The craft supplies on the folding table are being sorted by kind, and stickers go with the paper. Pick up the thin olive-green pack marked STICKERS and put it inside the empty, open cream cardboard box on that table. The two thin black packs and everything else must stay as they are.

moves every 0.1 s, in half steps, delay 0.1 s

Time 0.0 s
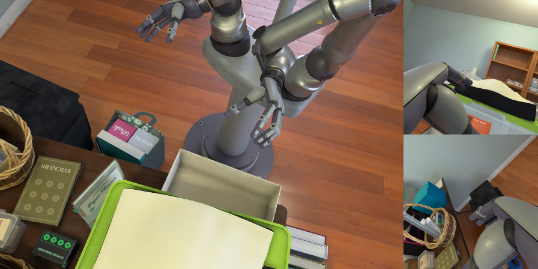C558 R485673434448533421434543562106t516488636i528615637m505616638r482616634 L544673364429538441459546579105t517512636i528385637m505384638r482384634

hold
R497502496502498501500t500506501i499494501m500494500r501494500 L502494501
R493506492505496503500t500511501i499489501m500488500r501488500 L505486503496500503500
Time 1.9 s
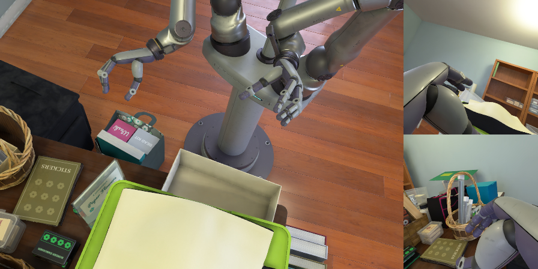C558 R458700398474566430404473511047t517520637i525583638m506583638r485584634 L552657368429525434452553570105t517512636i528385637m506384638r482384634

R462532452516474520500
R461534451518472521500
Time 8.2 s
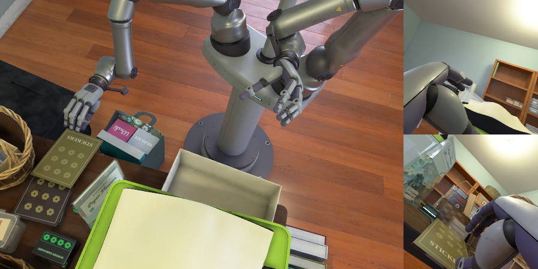C558 R424750401467555423488417446048t516519637i525583638m506584638r485584634 L552657369429524434452553571105t517512636i528385637m506384638r482384634

R502554505480496507500
R501540503486498504500
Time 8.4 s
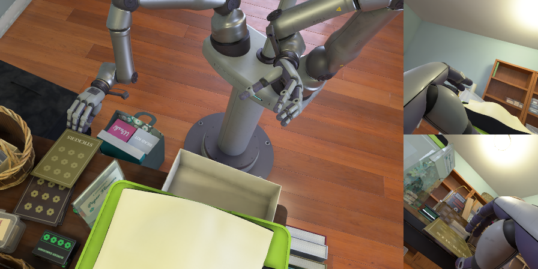C558 R424756402467548418491413452048t516519637i525583638m505584638r485584634 L552657369429524434452553571105t517512636i528385637m505384638r482384634

R502520501
hold
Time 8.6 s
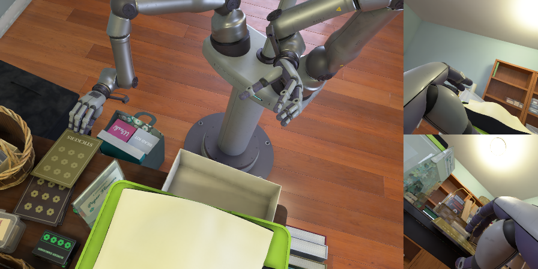C558 R424758402467545417492411455048t516519637i525583638m505584638r485584634 L552657369429524434452553571105t517512636i528385637m506384638r482384634

hold
R500500500
hold
R501500494499504502500
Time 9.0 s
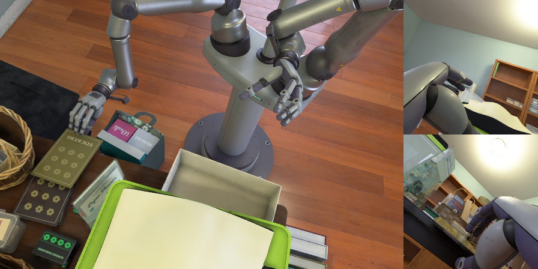C558 R424758402467545417492411454048t516519637i525583638m506584638r485584634 L552657368429524434452553570105t517512636i528385637m505384638r482384634

R501500485499508502500t500504500i500497500m500497500r500497500
R504502475500516500500t500506500i499494500m500495500r500494500
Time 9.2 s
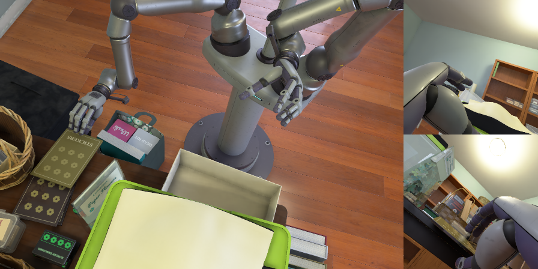C558 R424758401465545418492411455048t516519637i525583638m505584638r485584634 L552657368429524434452553570105t517512636i528385637m505384638r482384634

R505502471500520500500m500495500
R505500473500518500500t500506500i499494500m500495500r501494500
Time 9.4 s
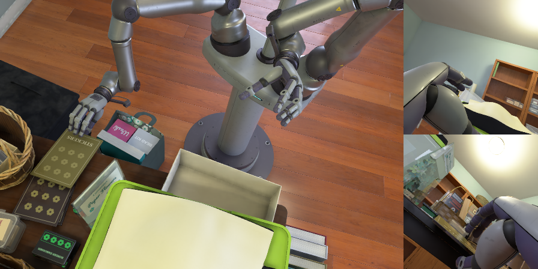C558 R425758398460545420489411456040t517523637i525579638m506580638r486580634 L552657368429525434452553570105t517512636i528385637m505384638r482384634

R502500480500514500500t500506500i499494500m500495500r501494500
R501500489t500506500i499494500m500495500r501494500
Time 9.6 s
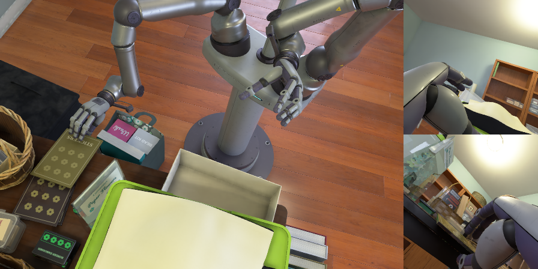C558 R425758396455545423486411456034t517526637i525576638m505577638r486577634 L552657369429525434452553570105t517512636i528385637m506384638r482384634

R502498496t500506500i499494500m500495500r501494500
Rt500506500i499494500m500495500r501494500
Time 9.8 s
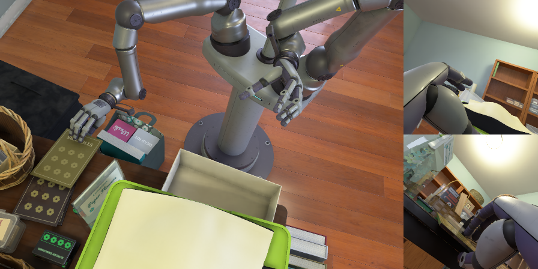C558 R425758395454545423485411457027t517529637i524572638m506574638r486573634 L552657369429524434452553570105t517512636i528385637m505384638r482384634

R500498500t500506500i499494500m500495500r501494500
R500498500t500506500i499494500m500495500r501494500
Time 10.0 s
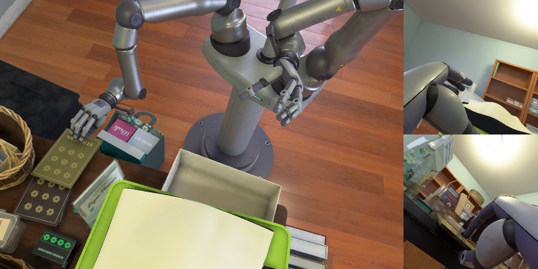C558 R425758395454545423486411457020t517533637i524568638m506571638r487570634 L552657368429524434452553570105t517512636i528385637m506384638r482384634

R500498500t500506499i499494500m500495500r501494500
R500498500t500502499i499494499m500495500r501494500
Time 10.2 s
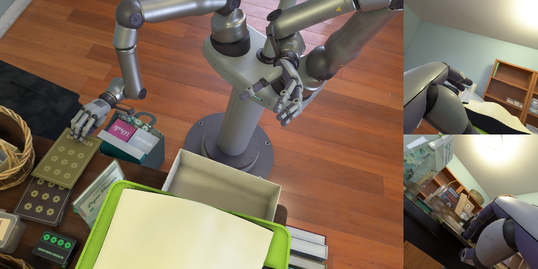C558 R425758395454545423486411457014t517536638i524565638m506568638r487566634 L552657368429524434452553570105t517512636i528385637m505384638r482384634

R500498500i500499499m500495500r501494500
R500498500m500495500r501494500
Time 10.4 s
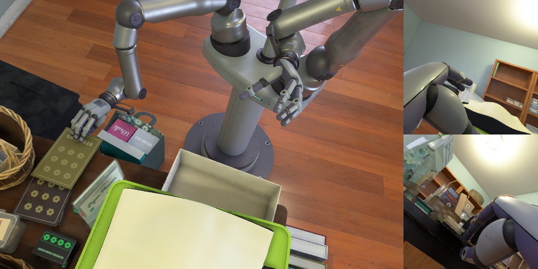C558 R425757395454545423486411457012t517536637i524564639m506565638r487562634 L552657368429524434452553570105t517512636i528385637m506384638r482384634

R500498500m500495500
Rm500495500
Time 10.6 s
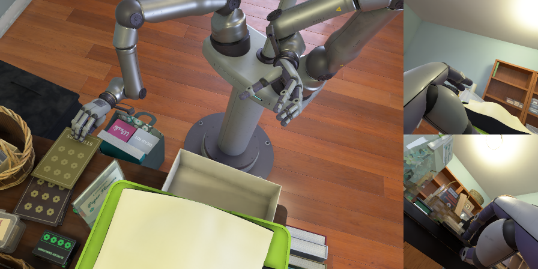C558 R425757395454545423486411457011t517536637i524565638m506562638r488558634 L552657368429524434452553570105t517512636i528385637m505384638r482384634

Rt500506499i500496499m500499499r500500499
Rt501517495i499490497m500497497
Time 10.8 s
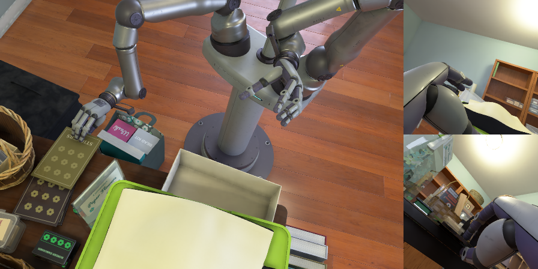C558 R425757395454545423486411457010t517536637i524564638m505561639r488557634 L552657368429524434452553570105t517512636i528385637m505384638r482384634

Rt503527490i499485495m500494496r500501500
R500500500t503526489i499484493m500491495
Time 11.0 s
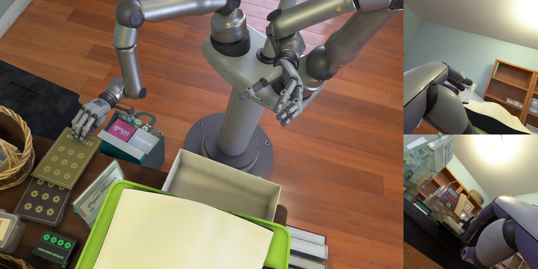C558 R425757395454545423486411457006t517540636i524564638m505562638r488558633 L552657369429524434452553570105t517512636i528385637m505384638r482384634

R503496499t502522491i499482493m500489495r500495498
R505490498505498498500
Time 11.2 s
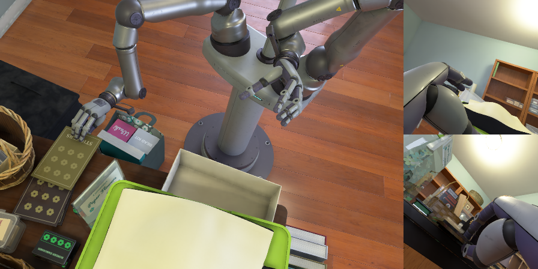C558 R425756395454544423486411457003t517543635i524564638m506562638r488559634 L552657369429524434452553570105t517512636i528385637m506384638r482384634

R511474497510496499500r500494497
R517454498512494500500
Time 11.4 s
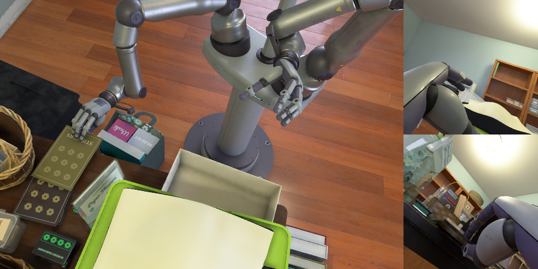C558 R426755395455545423486411455003t517543635i523563638m506561637r488557633 L552657368429524434452553570105t517512636i528385637m505384638r482384634

R523434496512492500500
R523418495513492500500i499485493m500492496r500497499
